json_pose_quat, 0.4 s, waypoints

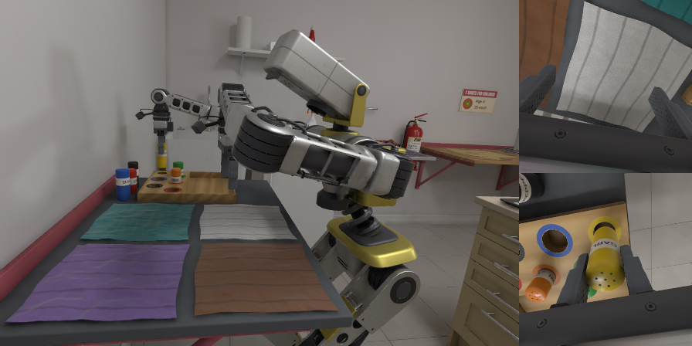R 525 -514 127, 0 0 -100, -6 -100 0, 35. L 342 -17 149, 0 0 -100, 0 -100 0, 110. Base. Camera 480 744 363, -27 -93 -25, -96 26 6
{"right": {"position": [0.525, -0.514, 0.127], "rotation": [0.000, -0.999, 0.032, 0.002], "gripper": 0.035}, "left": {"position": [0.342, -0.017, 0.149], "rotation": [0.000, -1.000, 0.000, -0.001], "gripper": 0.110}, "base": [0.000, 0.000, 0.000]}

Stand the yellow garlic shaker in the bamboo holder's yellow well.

{"right": {"position": [0.525, -0.514, 0.111], "rotation": [0.001, -0.999, 0.032, 0.001], "gripper": 0.029}, "left": {"position": [0.341, -0.017, 0.149]}}
